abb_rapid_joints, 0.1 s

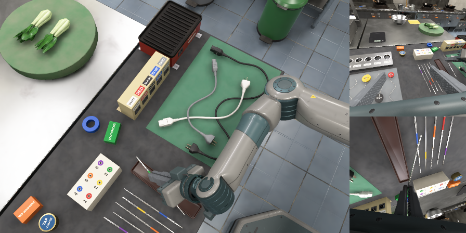R joints 66 15 -82 107 -153 92 -69, 667 29 107, 65 5 -76, 32 89 33, 4. L joints 5 52 24 143 -115 85 32, 514 382 279, 77 -26 -59, -17 -96 21, 128. Torso joints 749. Camera 541 146 974, 19 -34 -92, -85 -53 2
T_ROB_R: MoveAbsJ [65.6,15.2,-81.8,106.8,-152.8,92.0,-69.0], vmax, fine, tool0;
T_ROB_R: g_MoveTo 3.9;
T_ROB_L: MoveAbsJ [4.6,52.2,23.7,142.7,-115.3,85.2,31.8], vmax, fine, tool0;
T_ROB_L: g_MoveTo 128.0;
Set_torso [748.6];

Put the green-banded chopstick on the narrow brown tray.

T_ROB_R: MoveAbsJ [67.6,13.2,-90.1,103.5,-151.8,91.6,-80.0], vmax, fine, tool0;
T_ROB_R: g_MoveTo 0.3;
